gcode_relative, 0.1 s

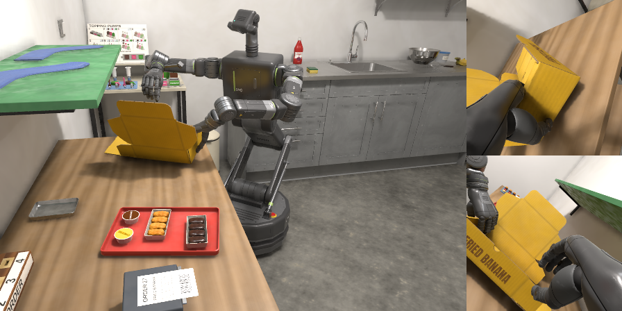R 534 -244 204, 39 17 -91, 82 38 43, 31, tips 15 24 125, 21 69 125, 4 70 125, -12 71 122, -28 72 109. L 632 15 49, 12 -9 -99, 0 100 -9, 3, tips 16 -43 122, 20 -63 125, 4 -61 124, -13 -59 121, -28 -60 109. Base. Camera 1689 670 595, -82 -38 -42, -43 90 2

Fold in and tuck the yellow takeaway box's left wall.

T1 G91 G1 X0.0 Y0.0 Z0.0 A0.0 B0.0 C0.0 S30.8
T2 G91 G1 X2.0 Y-1.2 Z-3.5 A0.3 B-2.7 C-1.5 S0.4
T2 M100 (thumb) 0.0 -1.1 -1.0
T2 M100 (index) 0.1 1.2 -0.1
